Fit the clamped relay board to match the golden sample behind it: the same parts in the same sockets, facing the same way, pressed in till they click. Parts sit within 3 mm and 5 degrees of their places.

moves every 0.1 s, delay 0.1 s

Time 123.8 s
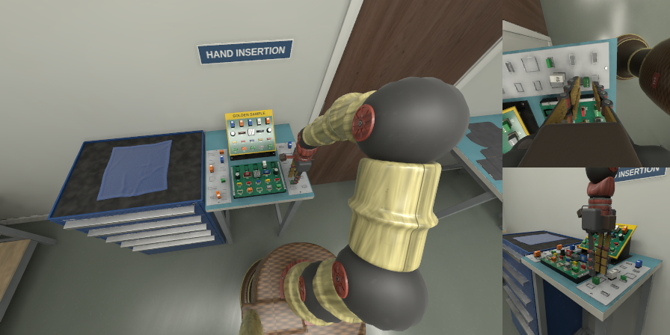C557 R546693362500600500508500400027e544543294

hold
hold
R500499499
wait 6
R501503499
R500508499500501500500
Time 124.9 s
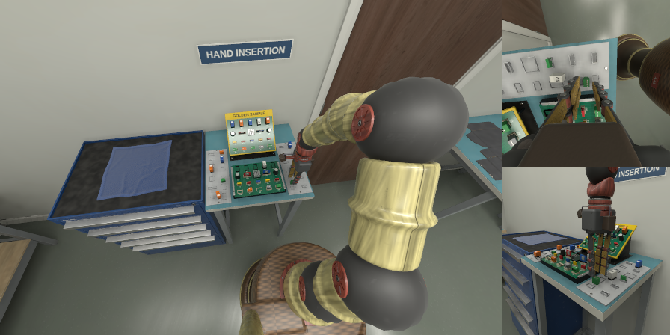C557 R546693362500600500508500400027e544543295

R500512499
R500512500500501500480
R501508500
R501504499
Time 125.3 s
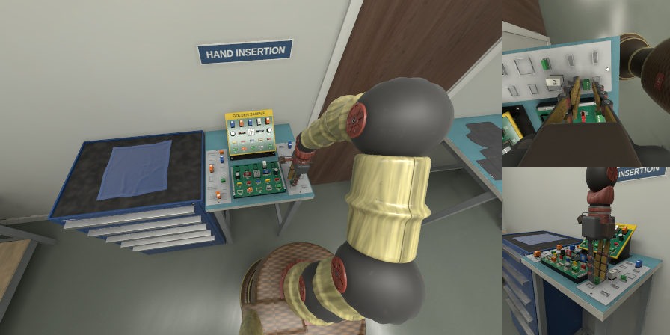C557 R545698362500600499507499400027e544546298

hold
R501500498
hold
hold
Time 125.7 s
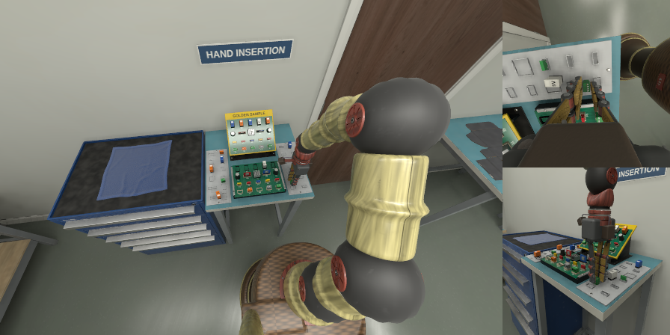C557 R546699362500600500507500400015e544546299

hold
hold
hold
R500491499
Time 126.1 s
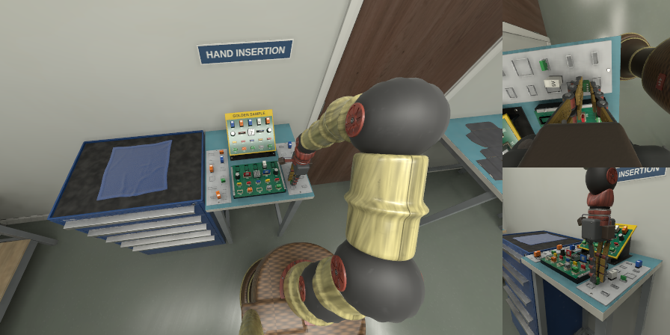C557 R546699362500600500507500400014e544546299

R499482499500498500500
R491471497500492500500
R482468494500483500500
R472474492500471500500
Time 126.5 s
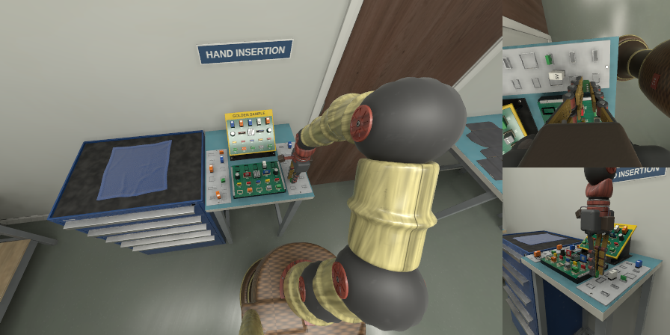C557 R542690361500600500518500402014e543542291

R467484492500461500500
R466493493499456500500
R469497493499454501500
R472499493499454501500
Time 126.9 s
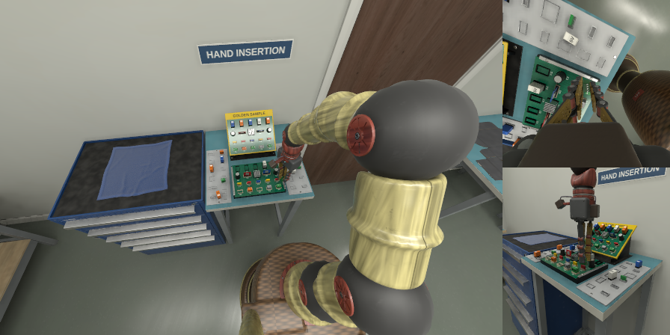C557 R529686359501600500569499427014e539540287

R474499492500454501500
R475499492500455501500
R475499493500455501500
R476499494500455501500
